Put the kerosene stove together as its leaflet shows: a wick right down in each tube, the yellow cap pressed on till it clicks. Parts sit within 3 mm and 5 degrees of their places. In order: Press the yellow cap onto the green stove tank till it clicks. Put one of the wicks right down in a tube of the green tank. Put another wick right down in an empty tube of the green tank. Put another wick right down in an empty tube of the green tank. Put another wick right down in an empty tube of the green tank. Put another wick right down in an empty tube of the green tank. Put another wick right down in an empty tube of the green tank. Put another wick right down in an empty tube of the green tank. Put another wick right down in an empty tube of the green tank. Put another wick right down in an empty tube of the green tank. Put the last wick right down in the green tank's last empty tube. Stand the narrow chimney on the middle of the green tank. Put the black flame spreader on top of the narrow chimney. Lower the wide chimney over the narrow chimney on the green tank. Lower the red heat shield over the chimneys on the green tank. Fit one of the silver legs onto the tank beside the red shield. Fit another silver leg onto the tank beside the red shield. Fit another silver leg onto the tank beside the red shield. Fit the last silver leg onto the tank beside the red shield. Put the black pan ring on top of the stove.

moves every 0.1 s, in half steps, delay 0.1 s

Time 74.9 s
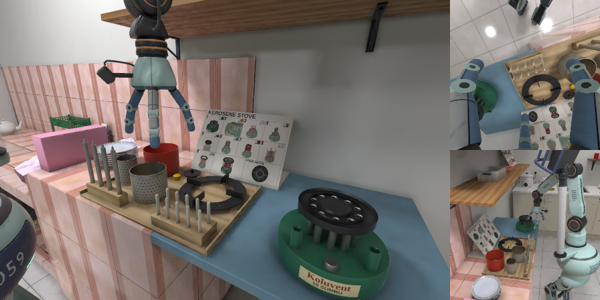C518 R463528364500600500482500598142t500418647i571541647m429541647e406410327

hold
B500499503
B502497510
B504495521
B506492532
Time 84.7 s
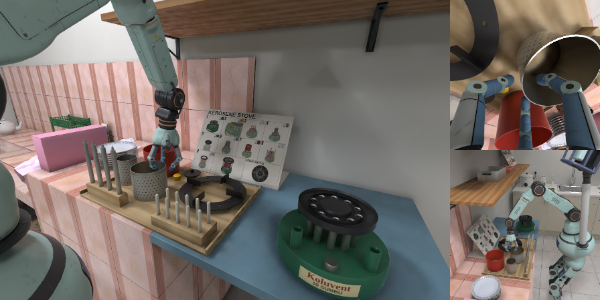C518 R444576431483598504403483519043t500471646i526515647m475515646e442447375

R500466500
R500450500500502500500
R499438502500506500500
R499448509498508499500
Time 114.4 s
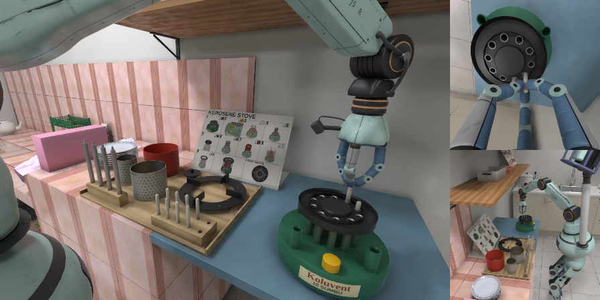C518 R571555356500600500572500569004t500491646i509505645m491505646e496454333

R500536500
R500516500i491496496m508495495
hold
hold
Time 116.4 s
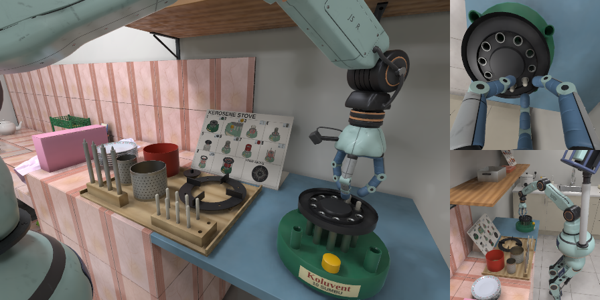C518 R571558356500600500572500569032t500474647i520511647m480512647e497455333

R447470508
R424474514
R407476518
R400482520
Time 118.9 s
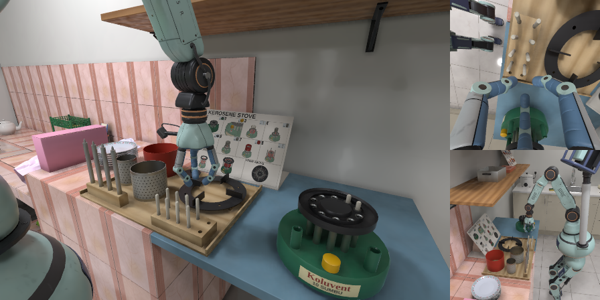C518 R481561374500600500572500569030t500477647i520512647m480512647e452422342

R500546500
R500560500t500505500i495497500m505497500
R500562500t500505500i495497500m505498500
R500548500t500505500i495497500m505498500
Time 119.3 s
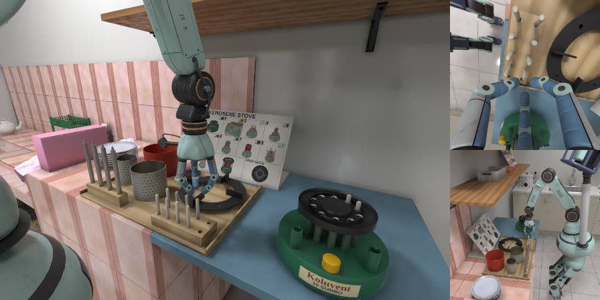C518 R481570374500600500572500569021t500482647i515509647m483509647e457427347

R500528500t500505500i495497500m505497500
R500512500t500505500i496497500m505497500
Rt500501500i497498499m502499499
Rt500505498i493496496m506496497
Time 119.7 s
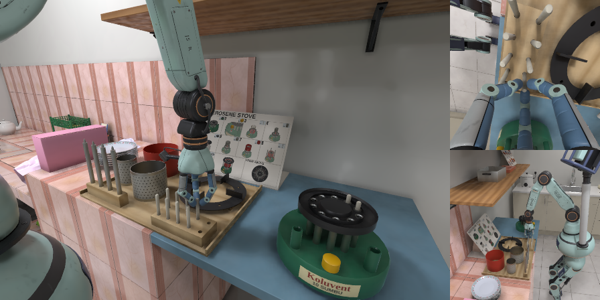C518 R481577374500600500572500569008t500488647i510506647m489506647e460432352

Rt500508496i489494494m510494494
Rt500509496i489494494m511494494
hold
Ri490494494
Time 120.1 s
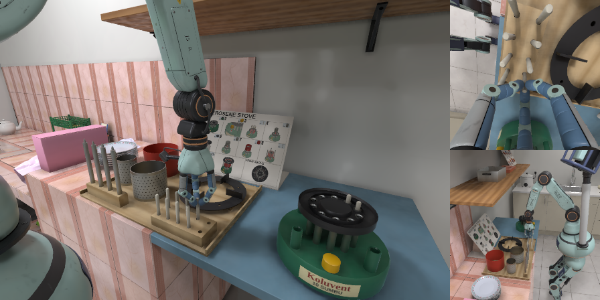C518 R481577374500600500572500569004t500490646i508505646m491505646e460432352

Rt500507496
R500498500
R500484500
R500468500
R501442498
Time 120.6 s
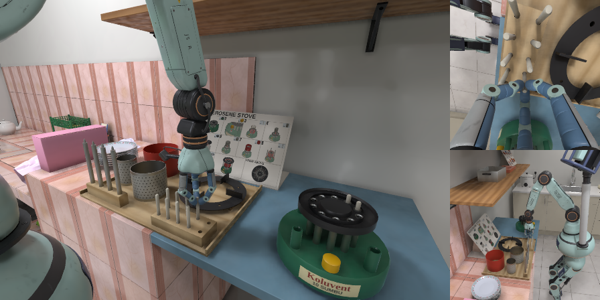C518 R481575374500600500572500569004t500490646i508504646m491505646e460431351

R504420498500498500500
R522418495
R548430493500496500500
R574446489499494502500
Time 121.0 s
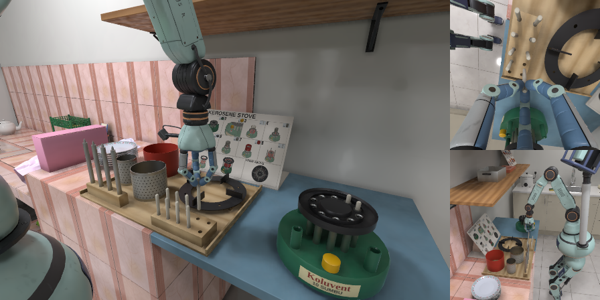C518 R484560373500600500571499570004t500490646i508504646m491505646e453422341

R594460485497494501500
R602466483498492499500
R602468483500492500500
R604468485500492500500
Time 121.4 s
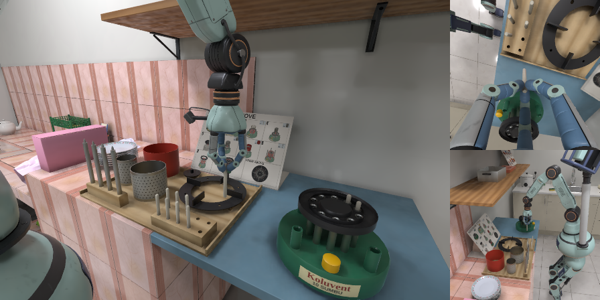C518 R503550370500600500568500574004t500490646i508504646m491505646e457421336

R604470485499492497500
R605474486499492497500
R601480488498492499500
R601482488498492499500
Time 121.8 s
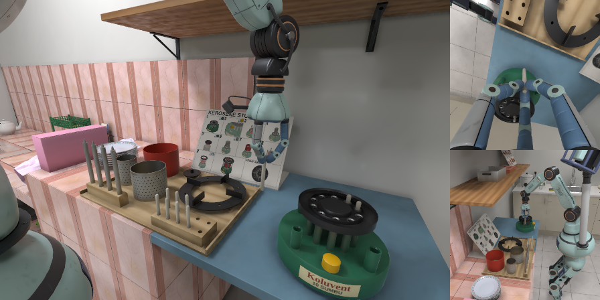C518 R526543367499600500563500578004t500490646i508504646m491505646e466425334

R605480486499494497500
R606478484501494498500
R602478483501494498500
R591480486499494497500
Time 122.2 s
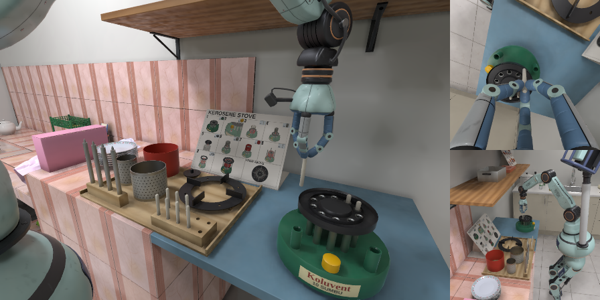C518 R549539364499600500559500581004t500490646i508504646m491505646e479434334

R574484489
R545492494500498500500
R521500497
R509504501
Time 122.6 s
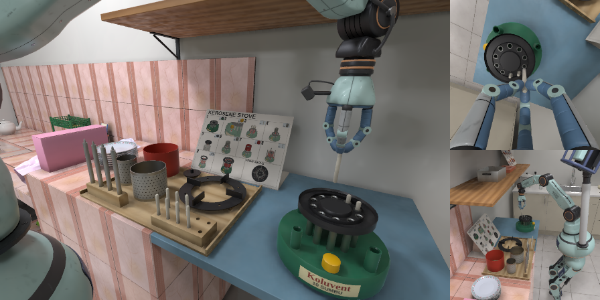C518 R565535362499600500556500583004t500490646i508504646m491505646e488443333

R502506501
R500504500
hold
hold
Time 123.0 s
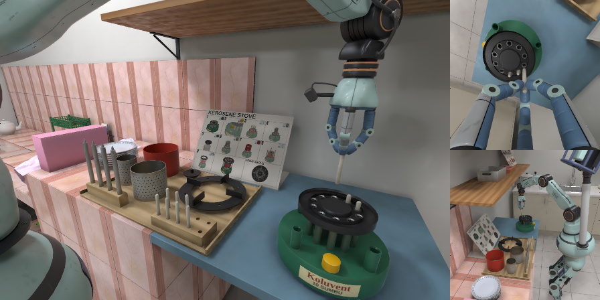C518 R566536362500600500556500583004t500490646i508504646m491505646e489444333

hold
R498522499
R497544501
R497548501
R500542500
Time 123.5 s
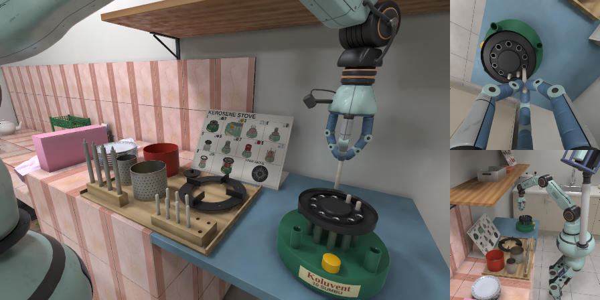C518 R566541362500600500556500583004t500490646i508504646m491505646e490446334

R500546500
R500556500
R502560501
R502560501
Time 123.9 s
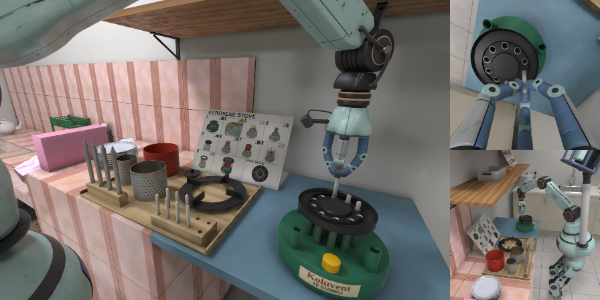C518 R566552362499600500556500583004t500490646i508504646m491505646e493450335

R500550500
R500536500
R500516500
R500506500
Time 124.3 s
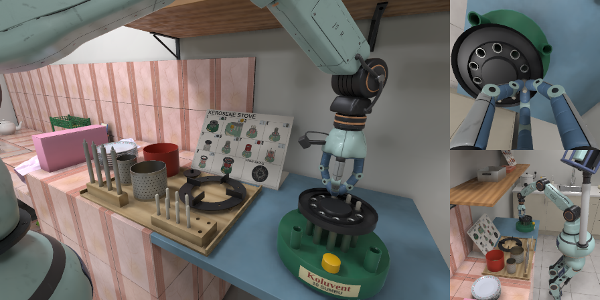C518 R566563362499600500556500583004t500490646i508504646m491505646e496455336

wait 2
R500502500t500504498i495497497m505498497
R500498500t500501500i499500500m501500500
R500488500t500498500i502501500m498501500
R500474500t500496500i503502500m497502500
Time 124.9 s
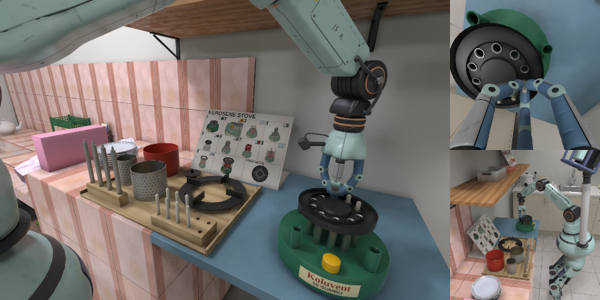C518 R566563362500600500556500583006t500489646i509505646m490506646e496455336

R496466499t500489500i510506500m491505500
R491468499t500489500i511506500m491506500
R471478500t500493500i508505500m493504500
R450484503
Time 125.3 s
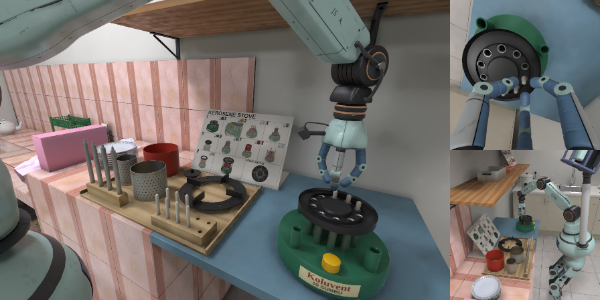C518 R564556361500600500556500583026t500478646i518510646m482510646e493451336

R426486504
R408484502500502500500
R400484503
R397486504
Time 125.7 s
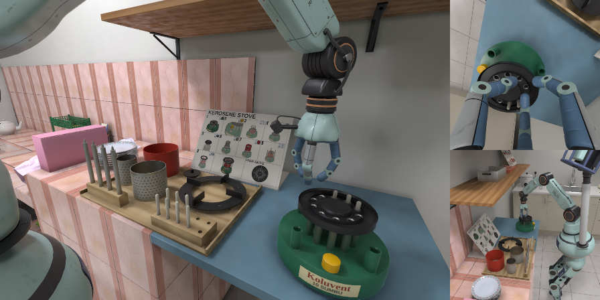C518 R547553362501600500557499582030t500477646i520511646m480511646e484439335

R399488505499502502500
R397490507
R396496508499502502500
R396500508
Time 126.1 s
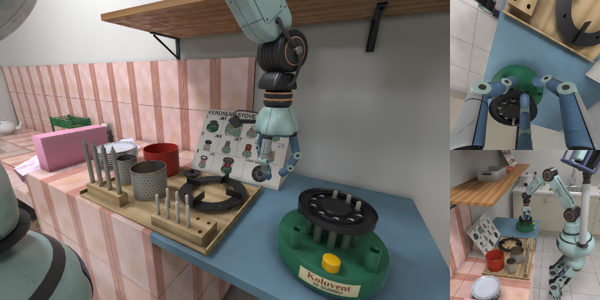C518 R524550363501600500557500582030t500477646i520511646m480511646e470428335

R399506508501502503500
R397510507
R399512505500502500500
R400512506500502500500
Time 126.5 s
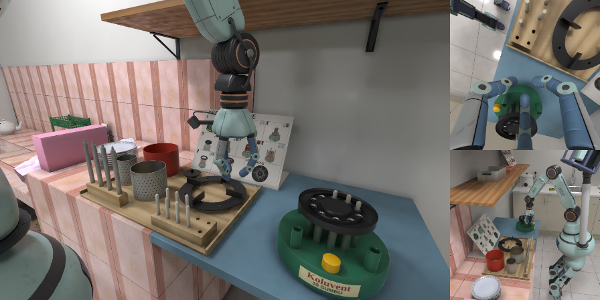C518 R501552365501600500559500581030t500477646i520511646m480511646e458421334

R403514505501502503500
R410516503501502503500
R431518503
R453520502
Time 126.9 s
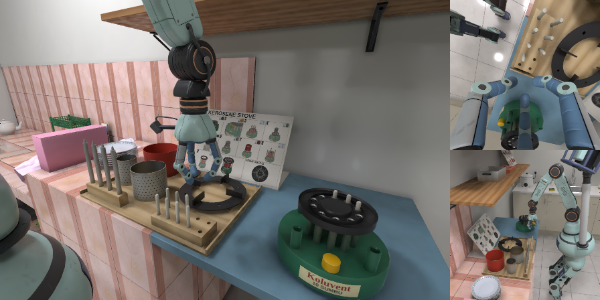C518 R481555365501600500560500580030t500477646i520511646m480511646e449417334

R478524500
R496526499
R500520500
R501510503
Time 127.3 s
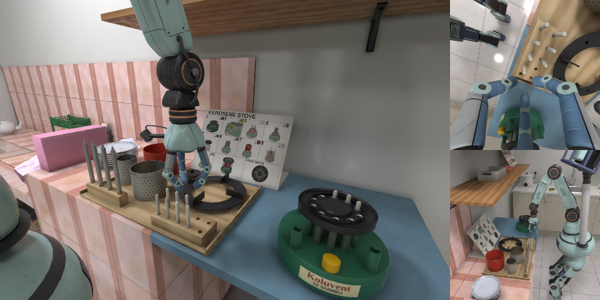C518 R477560365500600500560500580030t500477646i520511646m480511646e449419337

hold
hold
hold
R499522497t500504500i496498500m503498500
R499546497
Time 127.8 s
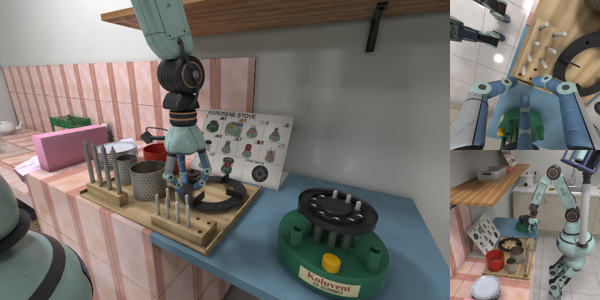C518 R477561365500600500560500580030t500477646i520511646m480511646e450419338

R500560500t500504500m503498500
R499562502t500504500i496498500m504498500
R498550499t500504500i496498500
R500530500t500504500i496498500m504498500
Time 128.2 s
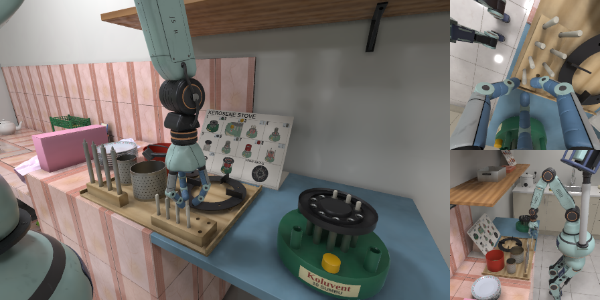C518 R476573365500600500560500580021t500482646i516509646m484509646e457427346

R500512500t500504500i496498500m504498500
Rt500504500i496497500m504498500
Rt500504500i496497500m504498500
Rt500503500m504498500
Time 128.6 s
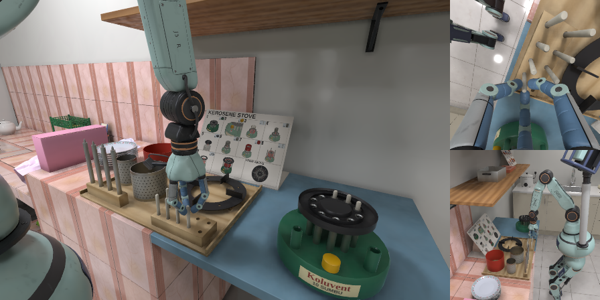C518 R476577365500600500560500580011t500487646i511507647m488507646e459430349

Rt500502499i496498498m504498498
Rt500505497i493496495m507496495
Rt500508495i490494493m510494493
Rt500507496i491495494
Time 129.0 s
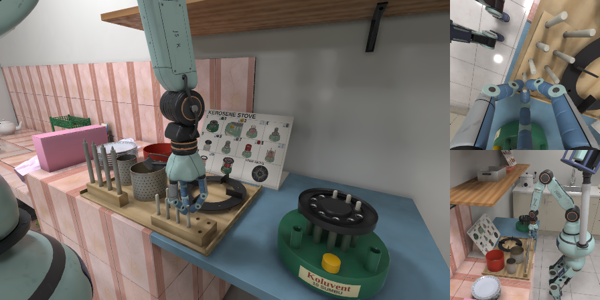C518 R476577365500600500560500580005t500489646i509505646m491506646e459430349

R500498500m508495495
R500486500
R500468500
R500442500
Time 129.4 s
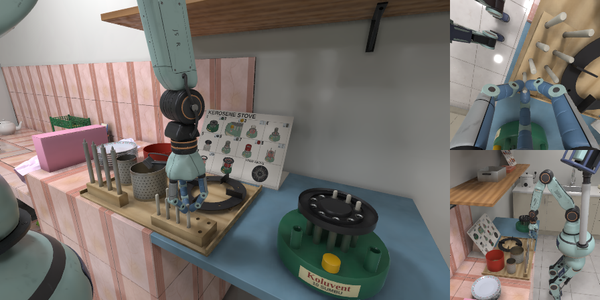C518 R476576365500600500560500580004t500490645i508504645m491505645e459429348

R504422498500498500500
R521420497500492500500
R540432498499488502500
R569446497499486502500
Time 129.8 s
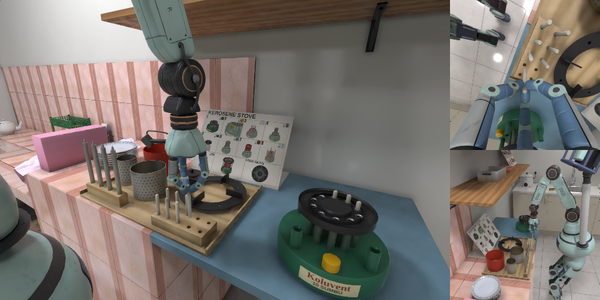C518 R478561365500600500558499582004t500490645i508504645m491505645e451419337

R589462496498482499500
R600470494498478499500
R603472493498478499500
R604472494500476500500
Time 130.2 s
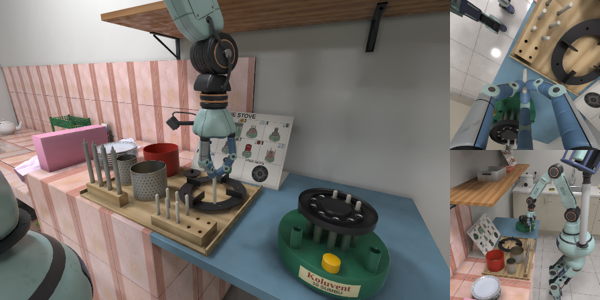C518 R496551364500600500546500589004t500490645i508504645m491505645e454418333

R604472494500474500500
R605474497499476497500
R604476499499476497500
R605476497498476499500
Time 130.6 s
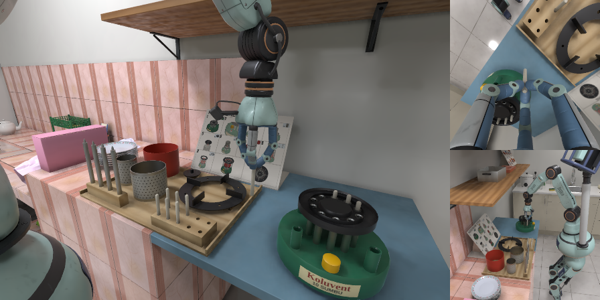C518 R519545363499600500529500596004t500490645i508504645m491505645e463423332

R605474497499478497500
R605474497501478498500
R600474497501480498500
R589478496498484499500t500507497i492496496m507494496
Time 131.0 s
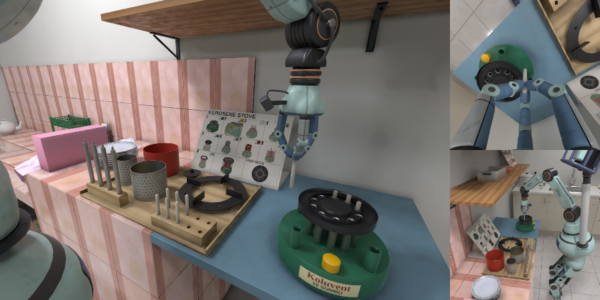C518 R543539363499600500511500599004t500490645i508504645m491505645e475430333

R572482497498490499500
R543492500501494498500
R520502499
R507504500
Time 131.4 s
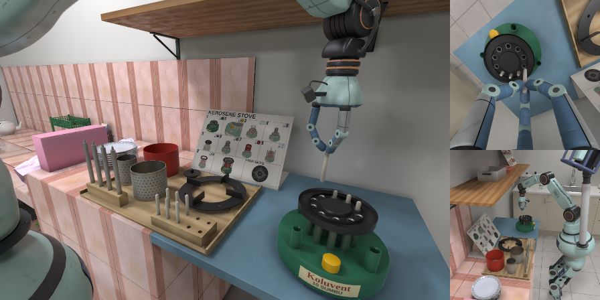C518 R558535362499600500502500600004t500490646i508505645m491505645e483438333

R500506500
R500504500
R500502500
hold
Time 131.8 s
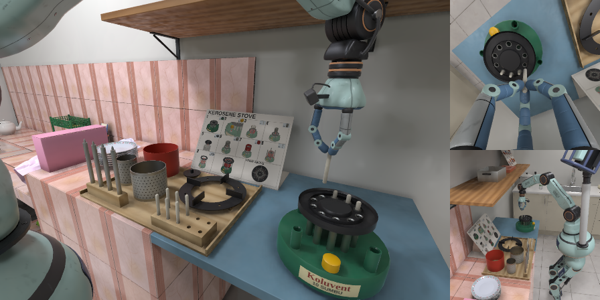C518 R559536362500600500502500600004t500490646i508505645m491505645e484439333

hold
hold
R497520498
R496540495
R499544497
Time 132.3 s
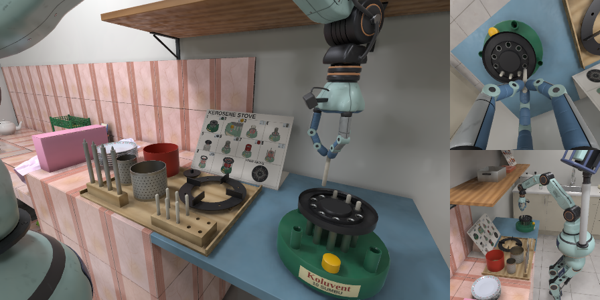C518 R559540362500600500502500600004t500490646i508505645m491505645e484439334

R500542500
R499548502
R501556503
R502560501
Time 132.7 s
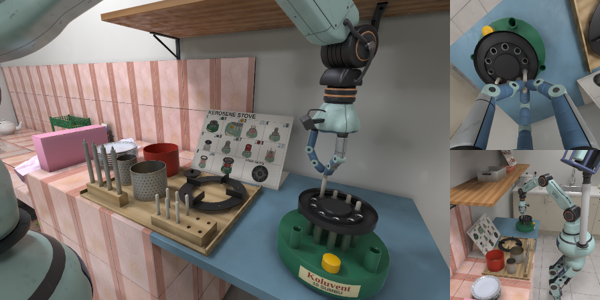C518 R559550362500600500502500600004t500490646i508505645m491505645e487443335

R502560501
R501548503
R499534502
R500518500
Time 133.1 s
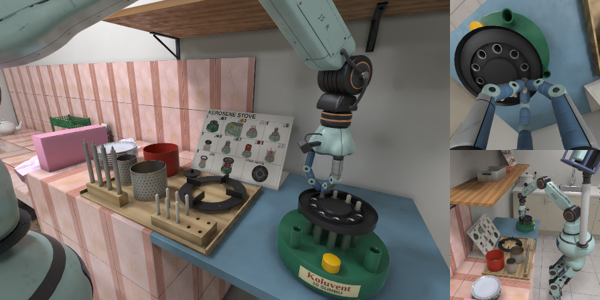C518 R559562362500600500502500600004t500490646i508505645m491505645e491449337

R500506500
hold
hold
R500500500t500504498i496498498m504497498
R500496500t500501500i500500501m501500500
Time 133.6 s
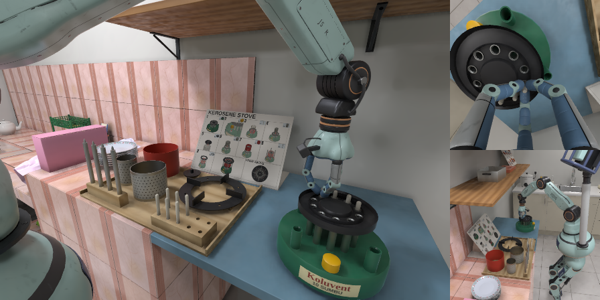C518 R559563362500600500502500600004t500490646i508505645m491505645e492450337

R500484500t500498500i502501500m498501500
R500470500t500496500i503502500m496502500
R494464501500498500500t500489500i509505500m491505500
R484468502t500489500i510506500m491505500
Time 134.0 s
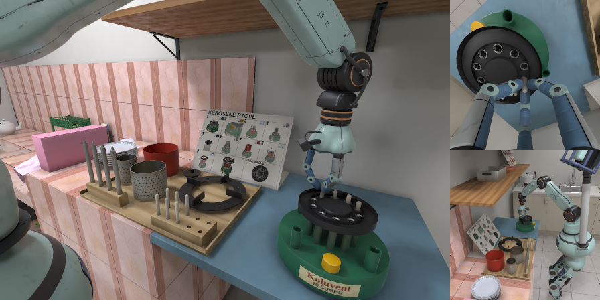C518 R559559362500600500502500600011t500487646i511506646m488507646e491448336

R462472506500494500500i507504500
R440476511500488500500m497502501
R415478516500484500500t500499501
R401482519499480502500i501501501
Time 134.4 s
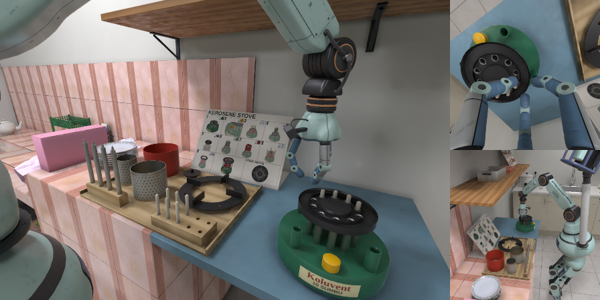C518 R549553364501600500495500600029t500477646i519511646m480511646e484440336

R394488523499476502500
R393496525500474500500
R394502523500472500500
R394504523499470502500
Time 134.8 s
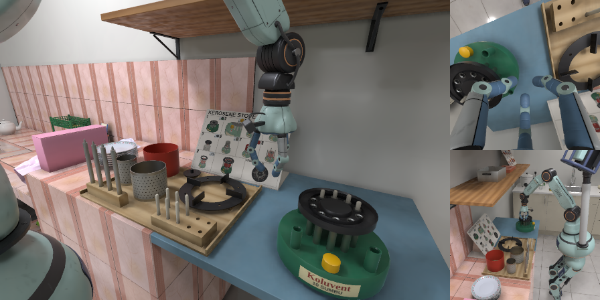C518 R525551369501600500477500597031t500477647i520512647m480512647e470429337

R394506523499472502500
R395510522501472503500
R393512520501472503500
R395512522499474502500
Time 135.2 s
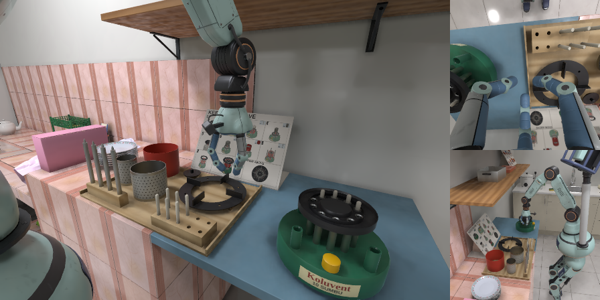C518 R501552374501600500456500590031t500477647i520512647m480512647e459423338

R395514522499476502500
R401514519502480501500
R422514513502486501500
R443518510501490503500
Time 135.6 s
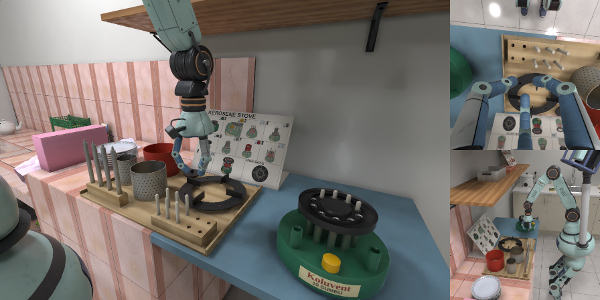C518 R479555378501600500441501581031t500477647i520512647m480512647e449420339

R471524505
R493528503
R500520500
R500510500500498500500
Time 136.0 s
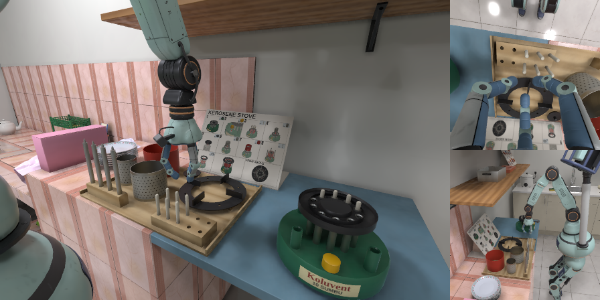C518 R473560379500600500439500579031t500477647i520512647m480512647e448421343

R500504500
hold
hold
R501522498t500506500i495497500m505497500
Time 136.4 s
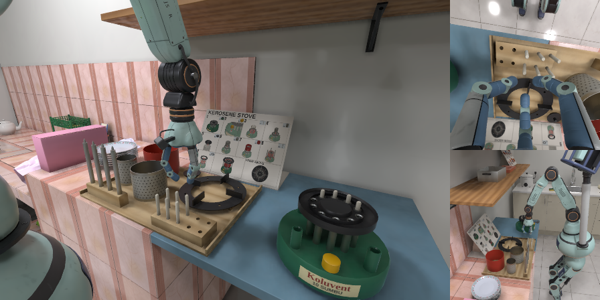C518 R473561379500600500438500578031t500477647i520512647m480512647e449422344

R499546497
R501560498t500506500i495497500m505497500
R500562500t500506500i495497500m505497500
R500548500t500506500i495497500m505497500
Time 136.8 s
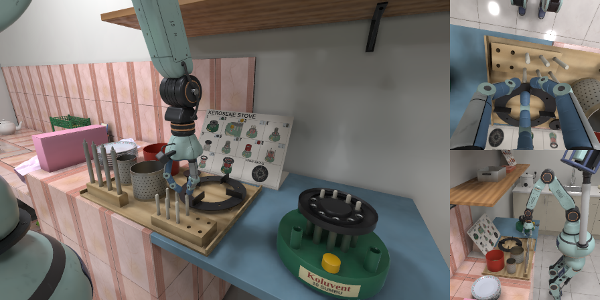C518 R474571378500600499438500578019t500483647i515509647m485509647e453427350

R500528500t500506500i495497500m505497500
R500512500t500502499i498498499m502499499
Rt500505498i493496497m507496497
Rt500508496i489494494m510494494
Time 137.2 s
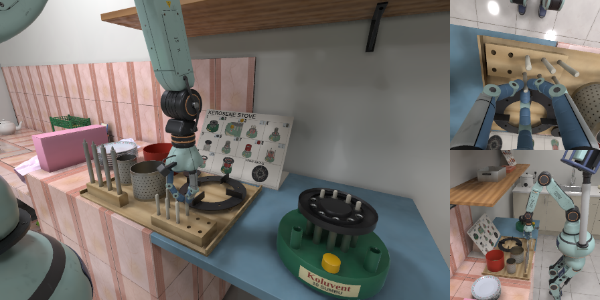C518 R473577378500600500438500578008t500489647i511506647m489506647e456432354

Rt500509496i488493494m511493494
hold
Ri490494494
Rm511495494
